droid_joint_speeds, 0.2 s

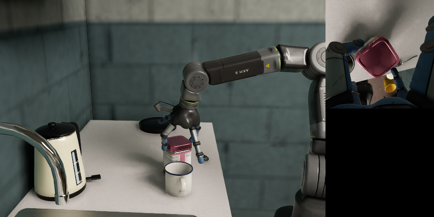R joints -96 -25 -77 110 140 -68 -31, 470 -17 115, 26 -14 -95, -48 -88 0, 98, tips 0 -58 146, 114 0 129, 0 57 146, -115 0 129. Camera 65 935 555, 42 -86 -29, -90 -44 0

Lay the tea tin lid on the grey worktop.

[-0.08, 0.01, -0.07, -0.08, 0.03, -0.08, -0.05, 0.34, 0.000, 0.000, 0.000, 0.000, 0.000, 0.000, 0.000, 0.000, 0.000, 0.000, 0.000, 0.000]
